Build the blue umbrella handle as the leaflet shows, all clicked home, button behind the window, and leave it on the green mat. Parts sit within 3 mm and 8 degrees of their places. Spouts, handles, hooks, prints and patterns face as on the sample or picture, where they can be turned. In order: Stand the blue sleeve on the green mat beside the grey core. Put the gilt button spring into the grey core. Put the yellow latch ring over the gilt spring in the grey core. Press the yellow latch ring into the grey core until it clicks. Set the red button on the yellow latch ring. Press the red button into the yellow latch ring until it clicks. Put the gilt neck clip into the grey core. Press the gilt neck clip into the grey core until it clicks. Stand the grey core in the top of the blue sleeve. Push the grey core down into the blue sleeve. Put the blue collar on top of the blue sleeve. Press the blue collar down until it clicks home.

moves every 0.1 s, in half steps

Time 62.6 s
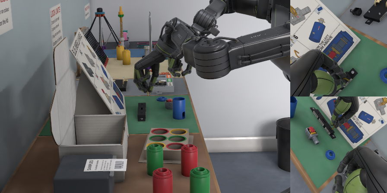C516 R529604673501600499409500459000t517537606i519557608m507544574r490540566l479540559e584544752 L501603639501600499596499472000t515459625i524447626m506446625r490458556l478459552e543563557

L515496501502536501500e504494474
L515498501500536500500
L515498501500534500500
L514498503502534501500
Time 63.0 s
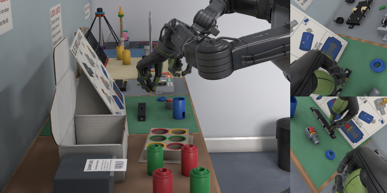C516 R529604673501600499409500459000t517537606i519557608m507544574r490540566l479540559e585544752 L504603640500600499585499447000t515459625i524447626m506446625r490457556l478458551e544562552

L514498503502536501500
L515498501500536500500
L515496501500534500500
L516496504501534498500
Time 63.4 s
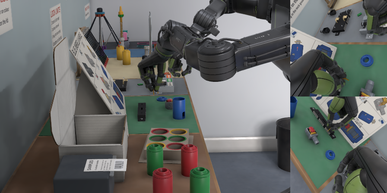C516 R529604673501600499409500459000t517537606i519557608m507544574r490540566l479540559e585544752 L507603641500600499568499426000t515459625i524447626m506446625r490457556l478458551e544562549

L514498503501536498500
L515500501500536500500
L515498501502536501500
L515498501502536501500
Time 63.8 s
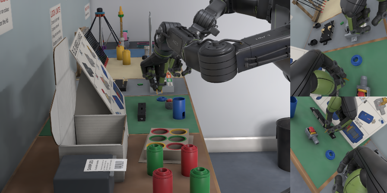C516 R529604673501600499409500459000t517537606i519557608m507544574r490540566l479540559e585544752 L510603642501600499545499411000t515459625i524447626m506446625r490457556l478458551e545563548

L515498501500534500500
L516498504500534500500
L516498504500536500500e497496507
L515498501500536500500
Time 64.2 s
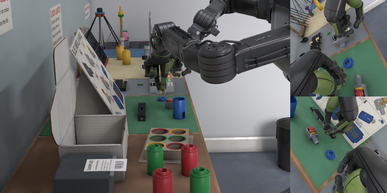C516 R529604673501600499409500459000t517537606i519557608m507544574r490540566l479540559e585544752 L513603643501600499519499402000t515459625i524447626m506446625r490457556l478458551e544563550

L515498501500534500500
L516500502500534500500
L520506503502528501500
L524518505500516500500
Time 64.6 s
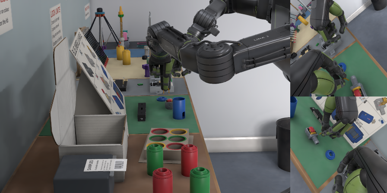C516 R529604673501600499409500459000t517537606i519557608m507544574r490540566l479540559e585544752 L517604644501600500494500400000t515459625i524447626m506446625r490457556l478458551e544565552

L520520503
L510508502500502500500
hold
hold
